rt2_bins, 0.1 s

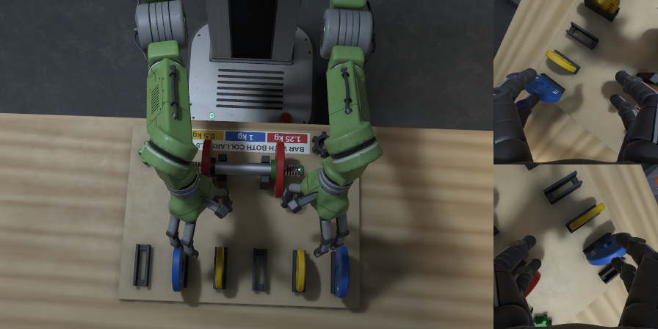R 619 -72 149, 37 19 -91, 82 -52 22, 101, tips 18 -59 147, 18 59 146, -18 59 147, -18 -59 147. L 609 135 181, 38 -18 -91, -81 -55 -23, 101, tips 18 59 146, 18 -58 147, -18 -59 147, -18 59 147. Base. Camera 768 19 1327, -23 -1 -97, -4 100 0

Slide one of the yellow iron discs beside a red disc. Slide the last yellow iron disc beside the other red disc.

0 138 128 127 124 129 142 50 128 128 128 128 128 128 128 128 128 128 128 128 135 131 121 132 129 114 51 128 128 128 128 128 128 128 128 128 128 128 128 128 128 128
